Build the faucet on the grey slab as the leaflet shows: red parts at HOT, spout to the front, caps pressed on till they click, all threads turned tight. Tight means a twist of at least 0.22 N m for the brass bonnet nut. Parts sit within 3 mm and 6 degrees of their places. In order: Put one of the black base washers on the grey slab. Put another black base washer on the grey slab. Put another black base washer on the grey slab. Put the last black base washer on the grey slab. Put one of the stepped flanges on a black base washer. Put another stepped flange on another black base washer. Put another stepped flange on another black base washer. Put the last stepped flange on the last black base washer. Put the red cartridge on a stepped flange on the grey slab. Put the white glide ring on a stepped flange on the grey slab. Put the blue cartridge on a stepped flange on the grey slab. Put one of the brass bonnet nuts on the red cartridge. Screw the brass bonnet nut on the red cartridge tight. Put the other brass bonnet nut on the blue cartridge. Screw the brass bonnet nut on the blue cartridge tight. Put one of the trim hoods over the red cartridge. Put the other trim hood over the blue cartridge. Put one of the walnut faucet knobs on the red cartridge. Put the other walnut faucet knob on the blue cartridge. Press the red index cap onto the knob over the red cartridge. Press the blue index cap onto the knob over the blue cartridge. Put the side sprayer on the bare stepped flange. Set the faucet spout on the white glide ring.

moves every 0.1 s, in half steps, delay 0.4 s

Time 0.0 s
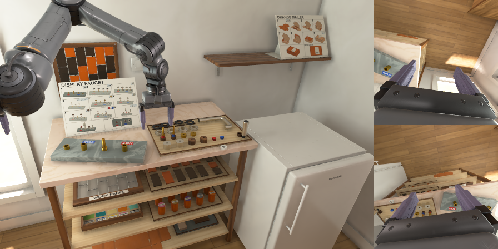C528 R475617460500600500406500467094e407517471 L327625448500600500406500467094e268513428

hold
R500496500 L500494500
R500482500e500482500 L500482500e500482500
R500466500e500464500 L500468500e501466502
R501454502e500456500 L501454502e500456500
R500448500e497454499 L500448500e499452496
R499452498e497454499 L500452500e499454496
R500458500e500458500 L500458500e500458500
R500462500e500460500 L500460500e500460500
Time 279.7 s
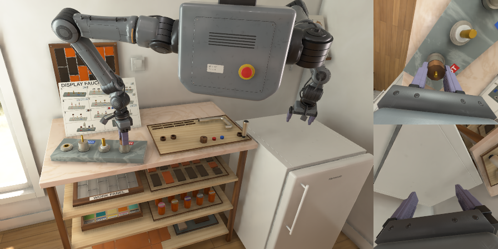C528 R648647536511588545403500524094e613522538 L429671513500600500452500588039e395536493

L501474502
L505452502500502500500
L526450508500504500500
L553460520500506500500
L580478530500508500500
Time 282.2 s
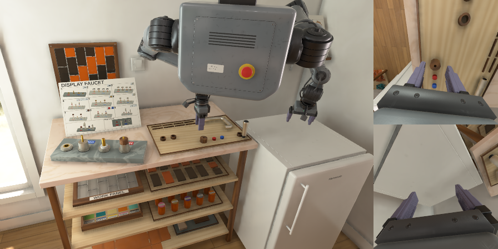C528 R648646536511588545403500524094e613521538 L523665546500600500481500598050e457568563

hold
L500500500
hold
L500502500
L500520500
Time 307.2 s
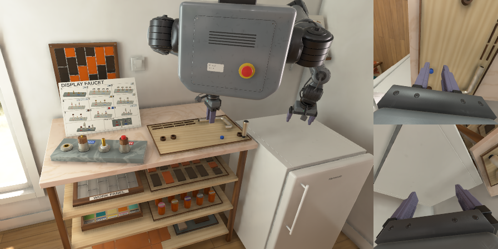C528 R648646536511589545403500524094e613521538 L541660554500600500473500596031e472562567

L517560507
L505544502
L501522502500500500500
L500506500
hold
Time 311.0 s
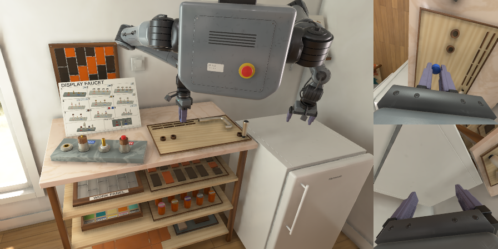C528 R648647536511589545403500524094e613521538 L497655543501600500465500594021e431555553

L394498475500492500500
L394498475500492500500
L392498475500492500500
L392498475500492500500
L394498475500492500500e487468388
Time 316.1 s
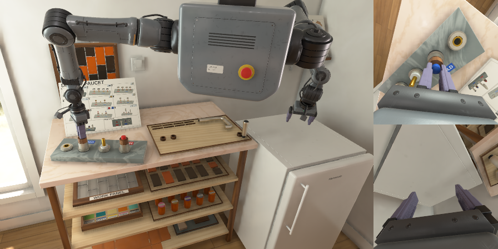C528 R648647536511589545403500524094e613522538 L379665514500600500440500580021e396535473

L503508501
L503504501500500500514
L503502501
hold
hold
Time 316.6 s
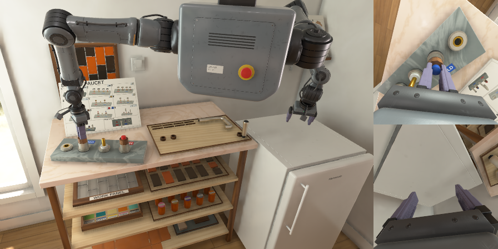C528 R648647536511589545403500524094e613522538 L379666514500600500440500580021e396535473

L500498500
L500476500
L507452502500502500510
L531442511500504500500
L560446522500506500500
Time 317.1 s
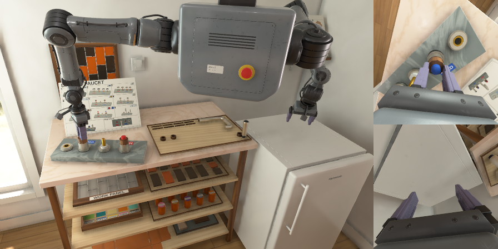C528 R648647536511589545403500524094e613521538 L380666514500600500440500580035e396535473

L581464534500506500500e503492490
L592484540499506498500e497508510
L598496545499508498500e492514532
L598498547500508500500e490516539
L598498545500506500500e490518552
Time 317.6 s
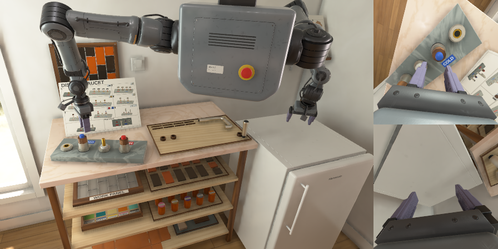C528 R648647536511589545403500524094e613521538 L387654516500600500442500581045e398529467

L598500545500506500500e491524560
L598500545500506500500
L598498545499506498500
L597498543499508498500
L597500543500508500500
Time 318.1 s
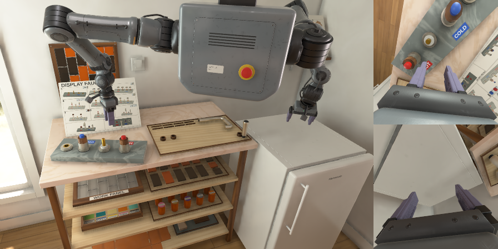C528 R648646536511589545403500524094e613521538 L413651528500600500447500585045e396532476

L598500540500506500500
L600498538500506500500
L601498535500506500500
L603498535500506500500
L601498531500508500500e556526608
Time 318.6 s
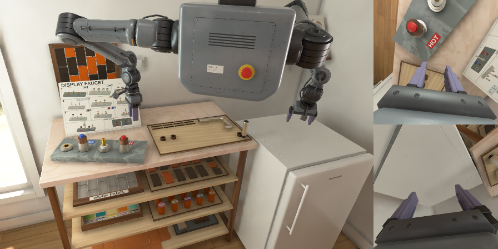C528 R648647536511589545403500524094e613521538 L441651540500600500453500588045e396540499

L603500530500508500500e566524606
L603498528500506500500e574524599
L604498526499506498500e579520589
L605498521499506498500e590516584
L604498520500508500500
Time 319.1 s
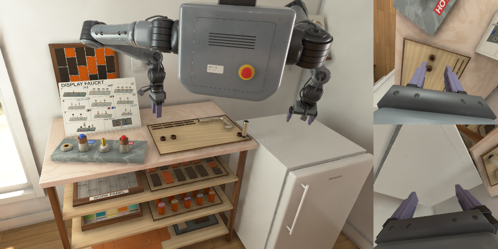C528 R648646536511588545403500524094e613521538 L469651550500600500459500591045e407549529

L605498517500508500500e598506570
L606500514500506500500e607496565
L606498513500506500500e615484558
L605498511500506500500e615482547
L607498510500508500500e609492535
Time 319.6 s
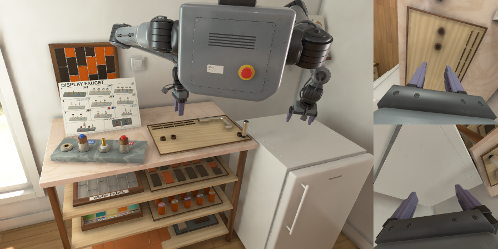C528 R648646536511589545403500524094e613521538 L495650556500600500464500593045e431554554

L608498506500508500500e607504523
L607498504500506500500e602506514
L606498502501506497500e601508506
L606498502501508497500e601504499
L606498502500508500500e606492494
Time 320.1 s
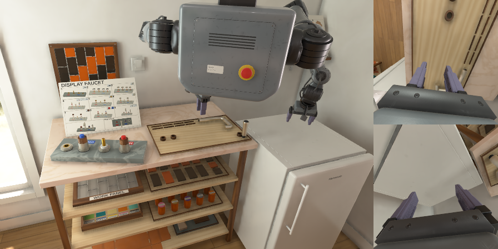C528 R648647536511589545403500524094e613522538 L528650560500600500471500596045e462552568

L607498504500506500500e612478487
L607498504500506500500e607486478
L605498504502506499500e600500470
L602504503502506499500e599506462
L585516503500506500500e581512460
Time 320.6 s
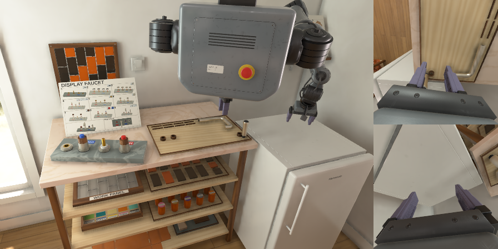C528 R648647536511589545403500524094e613521538 L558649561500600500478500597045e491552569

L562530502499504498500e560520465
L530540502
L509540501
L500524500e502522495
Le496512499
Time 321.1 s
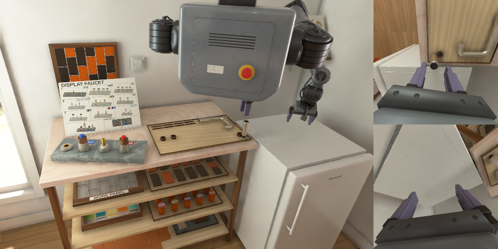C528 R648646536511589545403500524094e613521538 L586651562499600500483500599045e520552560

hold
hold
L496522501
L494542502
L496544501
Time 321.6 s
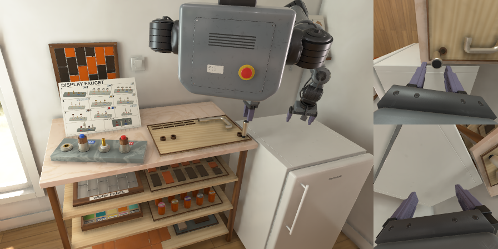C528 R648646536511589545403500524094e613521538 L590658562500600500484500599045e524557556

L500536500
L501520502
L500506500
hold
L500500500500500500460
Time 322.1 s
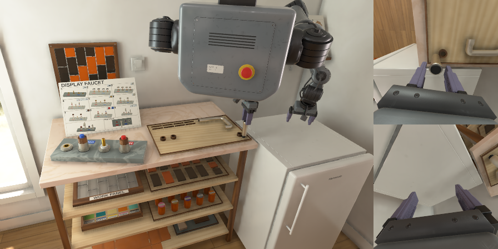C528 R648647536511589545403500524094e613522538 L589665562500600500484500599045e525562555

L500500500500500500460
L500502500500500500460
hold
hold
L500500500500500500467
hold
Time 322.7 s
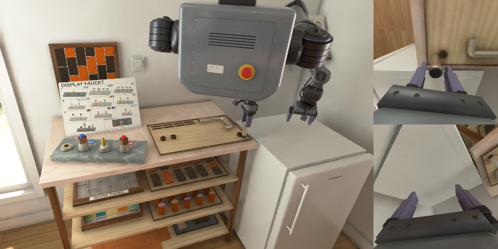C528 R648647536511589545403500524094e613522538 L590668562500600500484500599045e525563554

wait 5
L500472500
L496444499
L477426500500496500500
L454420495500492500500e445452544
L425438496501492502500e423458545
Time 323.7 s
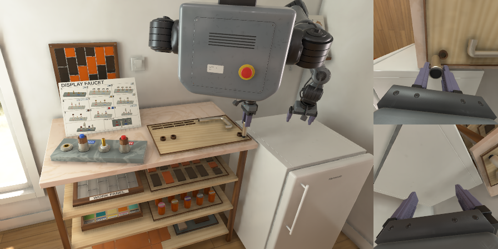C528 R648647536511589545403500524094e613522538 L589668562500600500484500599032e525564554

L402464498498490501500e405478543
L392484499498490501500e396488535
L390494499500492500500
L390498499500492500500
L391500501498490501500
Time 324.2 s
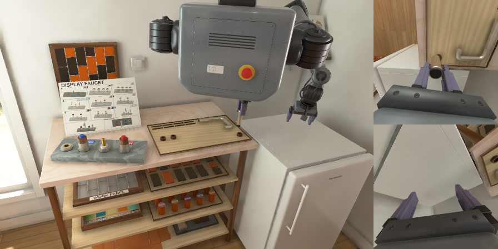C528 R648647536511588545403500524094e613522538 L577649561500600501479499598032e512553564

L391500501498490501500
L391500501500492500500e397488495
L390498499501492502500
L392498501499492503500
L392500499498490501500
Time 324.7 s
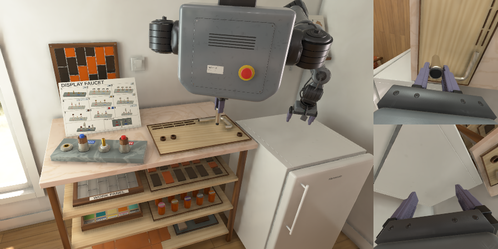C528 R648647536511589545403500524094e613522538 L549648562501600500471500596032e482551570

L389498498500490500500
L391498495500492500500e393484454
L392498493500492500500
L391498491500492500500
L391500489500490500500
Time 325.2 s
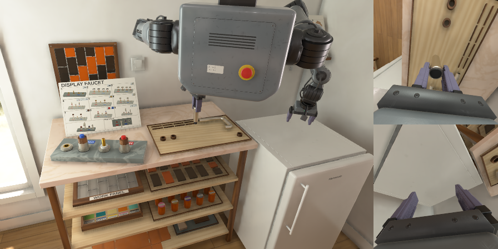C528 R648646536511588545403500524094e613522538 L519648562500600500462500593032e452549566

L392500486501490502500
L393498484499492503500
L394498481498492501500
L394498479500490500500
L392498475500490500500
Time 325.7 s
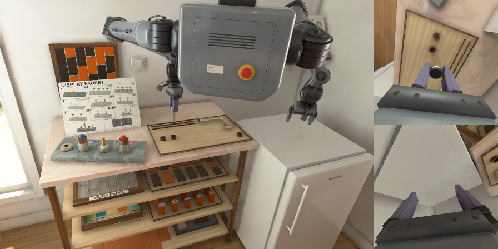C528 R648647536511589545403500524094e613522538 L485647559501600500454500589032e422546548

L394498475500492500500
L395498472501492502500
L397498470501490502500e473496391
L397498465500490500500e482500390
L397498465500492500500
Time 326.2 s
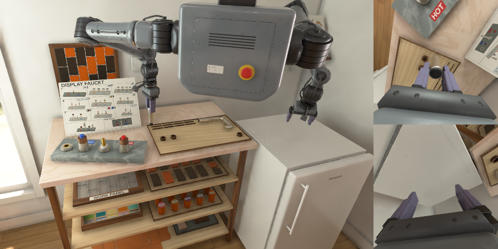C528 R648647536511589545403500524094e613522538 L455647553500600500446501584032e402544520

L397498463500492500500
L398498461500490500500
L399498458500490500500e506494424
L399498458501492502500e508494436
L399498458501492502500e509494446
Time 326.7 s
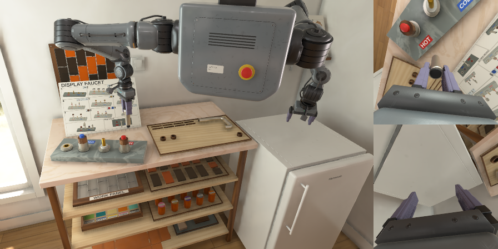C528 R648647536511589545403500524094e613521538 L426646544500600500440500580032e395543489

L399498458500490500500e507496458
L399498458500490500500e510492467
L399498458501492502500e507490477
L401500458501492502500e505494484
L402502460498490501500e499498498
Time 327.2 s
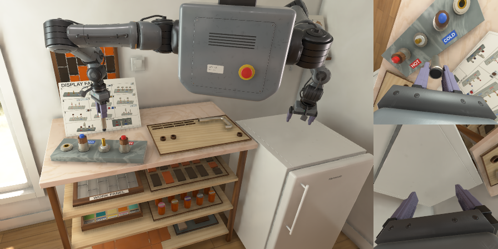C528 R648646536511589545403500524094e613522538 L397646532500600500433500574032e397541470

L409510463498490501500
L425520471501494502500
L456532481501496502500
L484536495
L496522501
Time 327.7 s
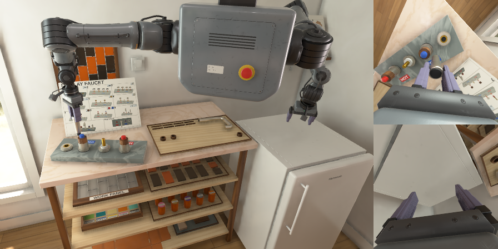C528 R648647535511589545403500524094e613522538 L370647521501600500426501568032e398539464

hold
L500500500
hold
L499500498
L489502487
